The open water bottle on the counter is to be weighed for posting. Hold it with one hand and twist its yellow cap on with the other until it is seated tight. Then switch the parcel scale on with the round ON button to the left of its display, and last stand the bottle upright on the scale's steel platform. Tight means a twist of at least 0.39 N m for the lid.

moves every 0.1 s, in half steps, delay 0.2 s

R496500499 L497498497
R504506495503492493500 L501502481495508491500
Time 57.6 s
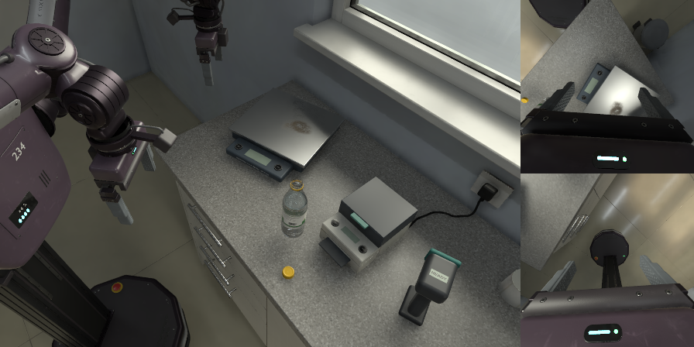C550 R443632350500600500486500401110e400565287 L466649469500600500514500599110e390570465

R514518491507480483500 L510508454487520480494
R522528487510472476500e491510453 L515512431478530470500
R526530489509468471500e486512449 L519514413472536461497
R526530489510466470500e492522445 L520514405471540458500
R528532490512466470500e495528442 L521514403469542458496
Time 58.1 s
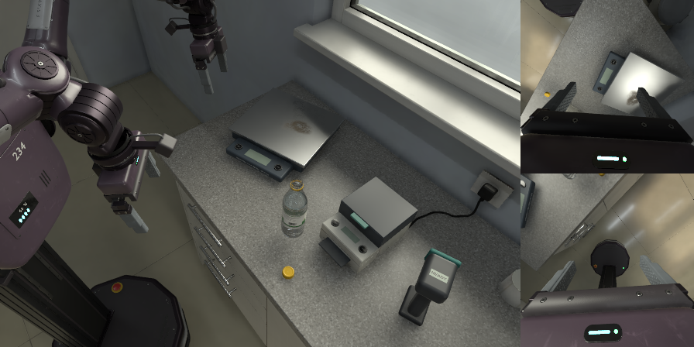C550 R449638348516599507506506400110e398568277 L470652455519597483535510593101e380582477

R530532490512466470500 L522514401469542458500
R528532490512464470500 L521514399470542456497e483580532
R527532487512466470500 L518510400470542456500e488558519
R526530489510466470500 L515508403469542458496e501544513
R523528490510466470500 L516510405472536463500e523544511
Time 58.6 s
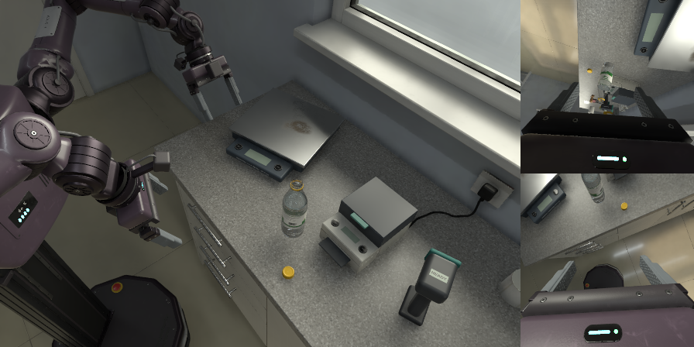C550 R457647346537589526541510409110e396577261 L476656428540573445574510567094e374604488

R525528491512466470500 L523514410479530470496
R523528490511468472500 L528518414493516484500
R522526489510472476500 L533522423507500503500
R522528489508476480500 L533522427516490513496e624630476
R527540485507486483500 L537524422519486518500e644610445
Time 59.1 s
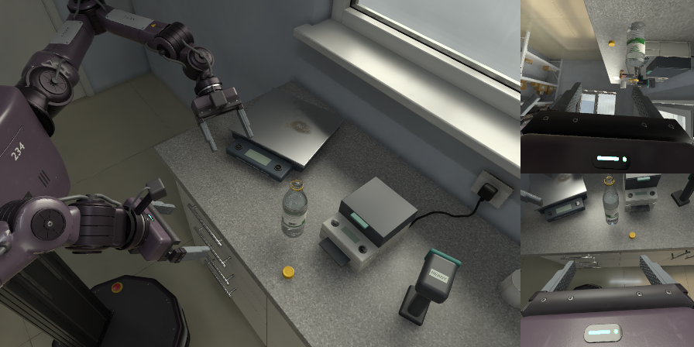C550 R465656343548573549570502429110e393592247 L485661401539559430587503550082e390624490

R534550479506496490500 L544524412522488520496e657572418
R538554474507500494500 L543526407525488518500e652538399
R538554474509500495500 L543524407525486518496e632496395
R535550477507500494500 L541524409525486518500e612458396
R530546479507500494500 L542526411525486518495e597438390
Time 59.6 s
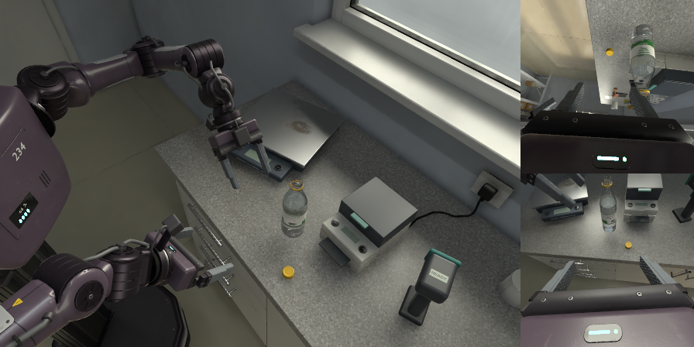C550 R476670338552565555573500432110e394603242 L498668377534579449579506561074e428640469

R526540484507500494500e508520497 L541532417524486520500e582430380
R523536485505500493500e512528498 L541542424524484520495e564430371
R522532487504500495500e513532499 L537562439526484521500e549440367
R520528488 L531580454524484520497e532454364
R514522493503500497500 L524586473520486519500e517474380
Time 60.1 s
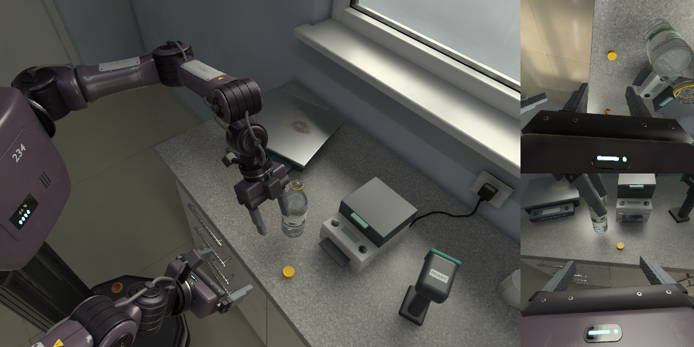C550 R483680333554560558573500432110e396611241 L508679358523593472570504571064e448622436

R510516496 L518580488518488516500e507488389
L512572496515490512500e500498397
L509560499513492510496
L507544498510492508500
L501534498507494505500
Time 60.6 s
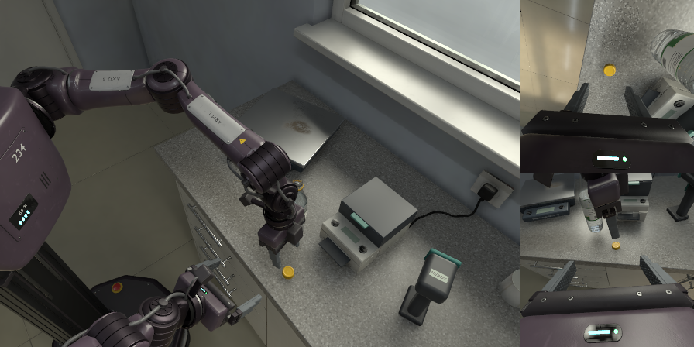C550 R486684332555559559573500432110e398613241 L514700353511599491562501579057e450619407

L498518499504498501500
hold
hold
hold
hold
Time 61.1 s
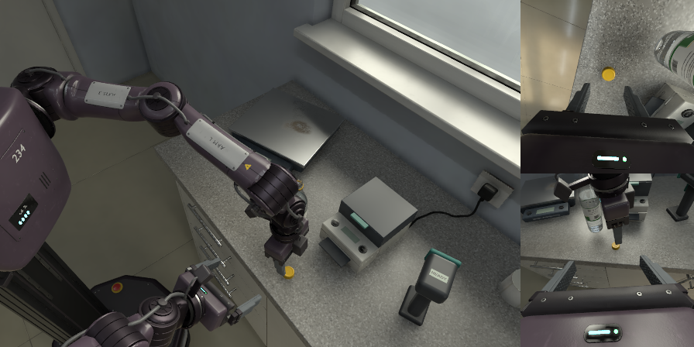C550 R486684332555559559573500432110e397613241 L515705352509599494560499580057e449622399

hold
L491498505
R497498503 L489498506
L491498507
hold
hold
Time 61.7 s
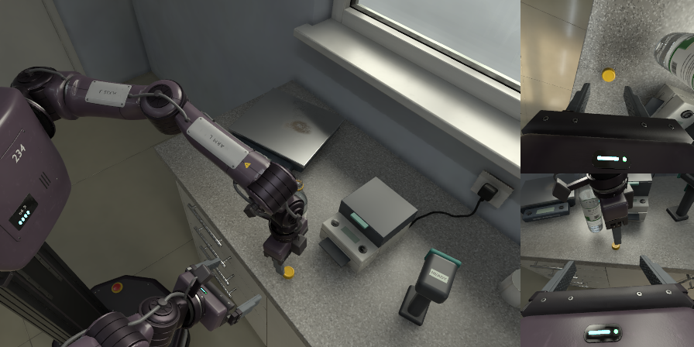C550 R485684332555559559573500432110e397613241 L514705352509599494560500580057e449622401

hold
L499524504500500500496
L500550504499500502492
R499498504 L499558502
L499554502498500499489
